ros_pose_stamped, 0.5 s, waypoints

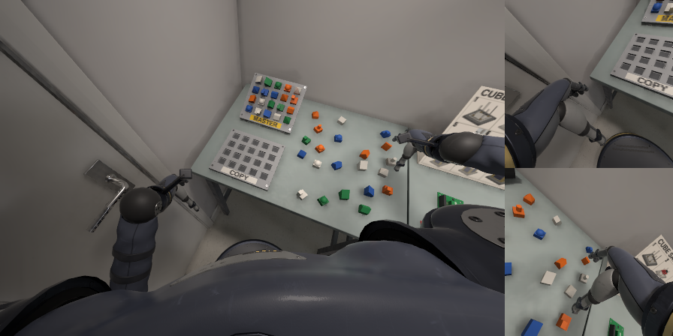R 366 -559 132, 3 -7 -100, 87 -48 6, 96, tips 15 -12 123, 23 106 124, 6 106 125, -10 40 67, -21 39 60. L 355 154 93, -5 -32 -94, -91 -37 17, 96, tips 15 12 123, 21 -106 124, 4 -106 125, -13 -107 122, -28 -104 102. Base. Camera 115 -11 652, 47 -8 -88, -17 -99 0
right_pose: {position: {x: 0.3664, y: -0.5586, z: 0.1323}, orientation: {x: 0.861, y: 0.507, z: -0.003, w: 0.040}}
right_gripper: {position: 0.0960}
right_thumb: {thumb_x: 0.0150, thumb_y: -0.0123, thumb_z: 0.1230}
right_index: {index_x: 0.0233, index_y: 0.1055, index_z: 0.1243}
right_middle: {middle_x: 0.0059, middle_y: 0.1062, middle_z: 0.1253}
right_ring: {ring_x: -0.0096, ring_y: 0.0399, ring_z: 0.0665}
right_little: {little_x: -0.0210, little_y: 0.0387, little_z: 0.0602}
left_pose: {position: {x: 0.3552, y: 0.1537, z: 0.0928}, orientation: {x: 0.824, y: -0.543, z: 0.070, w: 0.150}}
left_gripper: {position: 0.0960}
left_thumb: {thumb_x: 0.0150, thumb_y: 0.0120, thumb_z: 0.1231}
left_index: {index_x: 0.0211, index_y: -0.1057, index_z: 0.1242}
left_middle: {middle_x: 0.0040, middle_y: -0.1062, middle_z: 0.1253}
left_ring: {ring_x: -0.0126, ring_y: -0.1069, ring_z: 0.1215}
left_little: {little_x: -0.0282, little_y: -0.1044, little_z: 0.1022}
base: {forward: 0.0000, left: 0.0000, turn_left: 0.000}

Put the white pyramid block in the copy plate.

right_pose: {position: {x: 0.3579, y: -0.5480, z: 0.1224}, orientation: {x: 0.882, y: 0.471, z: -0.001, w: 0.001}}
right_thumb: {thumb_x: 0.0149, thumb_y: -0.0119, thumb_z: 0.1231}
right_ring: {ring_x: -0.0100, ring_y: 0.0399, ring_z: 0.0672}
right_little: {little_x: -0.0208, little_y: 0.0387, little_z: 0.0600}
left_pose: {position: {x: 0.3554, y: 0.1539, z: 0.0928}, orientation: {x: 0.824, y: -0.542, z: 0.070, w: 0.150}}
base: {forward: -0.0002, left: 0.0000, turn_left: 0.000}
